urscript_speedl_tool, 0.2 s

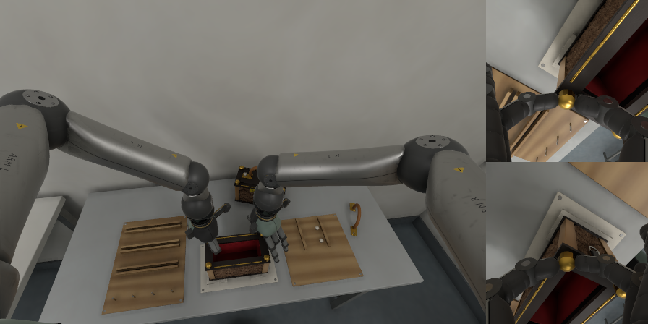R 64 706 307, 0 100 0, 67 0 -74, 14, tips 0 -17 128, 23 81 143, 0 15 131, -23 84 143. L -111 706 286, 0 100 0, 61 0 -79, 14, tips 0 16 128, 23 -84 143, 0 -16 132, -23 -86 142. Base. Camera 830, 0 75 66, 100 0 0

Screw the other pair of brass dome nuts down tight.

speedl(in_tool([-0.001, -0.002, 0.001, 0.00, -0.01, -0.61]), a=5) # right
rq_move(225) # right
set_thumb([0.000, 0.000, 0.000]) # right
set_index([0.000, 0.000, 0.000]) # right
set_middle([0.000, 0.000, 0.000]) # right
set_ring([0.000, 0.000, 0.000]) # right
speedl(in_tool([-0.001, -0.001, 0.002, -0.01, 0.00, -0.60]), a=5) # left
rq_move(224) # left
set_thumb([0.000, 0.005, 0.001]) # left
set_index([0.000, 0.000, 0.000]) # left
set_middle([0.000, 0.000, 0.000]) # left
set_ring([0.000, 0.000, 0.000]) # left
set_base([0.000, 0.000, 0.00])
